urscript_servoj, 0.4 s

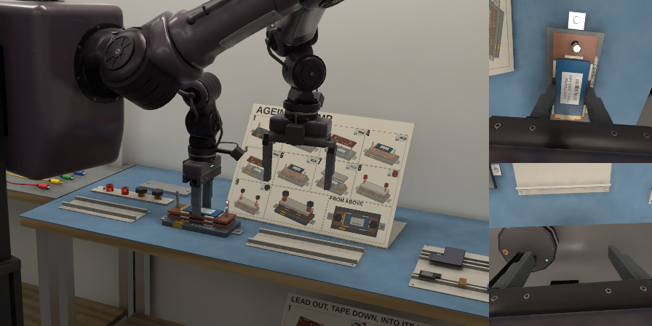R joints -31 127 28 122 -65 22 127, 410 -297 202, 0 0 -100, 31 -95 0, 110. L joints 96 8 -118 84 -64 8 -88, 482 13 48, 0 0 -100, -96 -26 0, 43. Torso joints 731. Base. Camera -566 -924 549, 76 59 -27, 62 -78 4
servoj([-0.5395, 2.2236, 0.4885, 2.1227, -1.1366, 0.3774, 2.2207]) # right
rq_move(0) # right
servoj([1.6757, 0.1468, -2.0545, 1.4689, -1.1115, 0.1450, -1.5429]) # left
rq_move(155) # left
set_torso([0.731])
set_base([0.000, 0.000, 0.0000])

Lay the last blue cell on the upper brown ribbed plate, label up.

servoj([1.6858, 0.1529, -2.0480, 1.4803, -1.1188, 0.1478, -1.5386]) # left
rq_move(129) # left
set_base([0.000, 0.000, 0.0002])
